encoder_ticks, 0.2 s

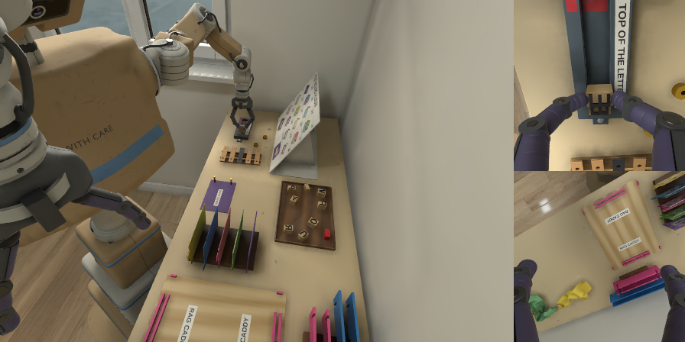R joints 148 -5 -130 67 -84 69 52, 388 -131 457, 0 0 -100, 0 100 0, 126, tips 0 -74 146, 0 74 147. L joints 77 127 -123 87 -47 10 -99, -57 667 49, 0 -1 -100, 87 49 0, 22, tips 0 20 146, 0 -19 146. Torso joints 551. Base. Camera 620 -137 737, -43 59 -68, 79 61 4
3737,1989,565,2806,1089,2833,2645,126,0,-74,146,0,74,147,2928,3491,649,3040,1516,2163,925,22,0,20,146,0,-19,146,551,0,0,2048

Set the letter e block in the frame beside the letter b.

3737,1989,564,2806,1090,2834,2645,126,0,-74,146,0,74,147,2932,3490,642,3049,1523,2143,927,7,0,8,141,0,1,139,551,0,0,2048
